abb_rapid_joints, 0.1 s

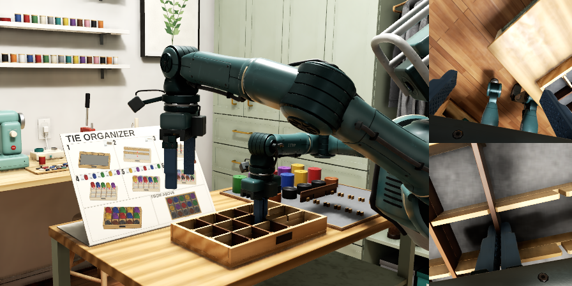R joints 82 50 -80 112 -94 96 98, 422 -200 37, 0 -1 -100, -59 -81 0, 4. L joints 125 27 -112 69 -60 97 -142, 533 183 242, 0 0 -100, 0 -100 0, 110. Torso joints 269. Base. Camera 289 1025 443, 21 -97 -16, -98 -21 2
T_ROB_R: MoveAbsJ [81.7,49.8,-79.7,112.4,-93.7,95.9,97.8], vmax, fine, tool0;
T_ROB_R: g_MoveTo 4.1;
T_ROB_L: MoveAbsJ [125.0,26.6,-111.8,68.6,-59.7,97.1,-142.0], vmax, fine, tool0;
T_ROB_L: g_MoveTo 110.0;
Set_torso [269.5];
Set_base [0.0,0.0,0.0];

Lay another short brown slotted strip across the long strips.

T_ROB_R: g_MoveTo 20.1;
Set_base [-0.3,0.0,0.0];
